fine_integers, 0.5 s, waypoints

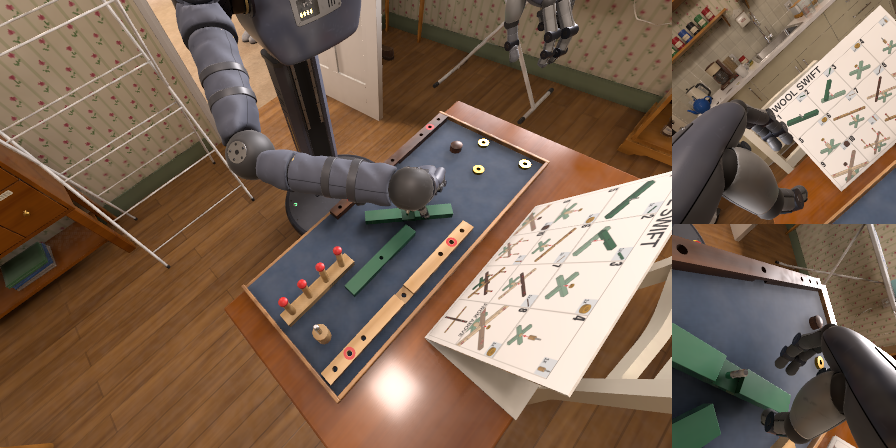R 546 -29 66, 19 23 -95, -74 67 1, 46, tips 15 16 124, 24 77 126, 7 77 125, -10 40 61, -22 41 56. L 550 164 329, 34 -5 -94, -94 9 -34, 47, tips 15 -15 124, 24 -77 125, 7 -78 125, -10 -40 66, -22 -39 60. Base. Camera 811 -358 659, -50 19 -85, 55 82 -14
54569,-2867,6555,-11582,26131,1978,4562,1505,1628,12425,2370,7674,12550,670,7704,12529,-983,4048,6107,-2206,4051,5550,54993,16416,32851,-19452,21465,-3984,4702,1506,-1549,12444,2390,-7715,12547,666,-7787,12537,-991,-4011,6618,-2165,-3864,6015,0,0,0

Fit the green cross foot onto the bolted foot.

55638,-8422,11555,-3784,27982,1336,4502,1464,1626,12437,2365,7657,12546,670,7661,12536,-983,4044,6633,-2100,3917,5931,55475,6428,31851,-20856,20828,-4886,4535,1505,-1675,12444,2393,-7684,12544,679,-7785,12537,-984,-3993,6686,-2148,-3863,6004,2,0,-2
